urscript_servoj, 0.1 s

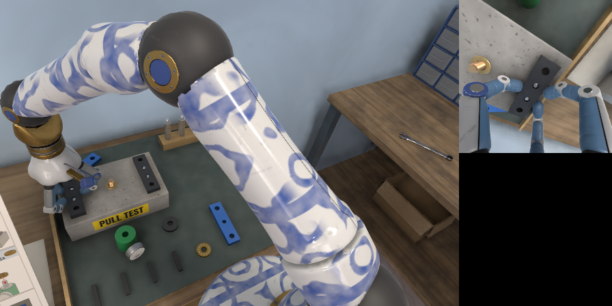R joints -21 49 16 81 -14 54 -50, 523 288 854, -2 0 -100, 0 100 0, 31, tips 0 -31 135, 15 14 130, -15 14 130. Torso joints 517. Base. Camera 42 229 1453, 56 -40 -73, -47 -88 11
servoj([-0.3750, 0.8471, 0.2769, 1.4106, -0.2424, 0.9341, -0.8644])
rq_move(199)
set_thumb([0.000, -0.031, 0.135])
set_index([0.015, 0.014, 0.130])
set_middle([-0.015, 0.014, 0.130])
set_torso([0.517])
set_base([0.000, 0.000, 0.0000])

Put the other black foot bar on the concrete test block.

servoj([-0.3751, 0.8442, 0.2775, 1.4090, -0.2418, 0.9390, -0.8647])
rq_move(190)
set_thumb([0.000, -0.034, 0.139])
set_index([0.017, 0.014, 0.130])
set_middle([-0.018, 0.015, 0.130])
set_base([0.000, 0.000, -0.0001])
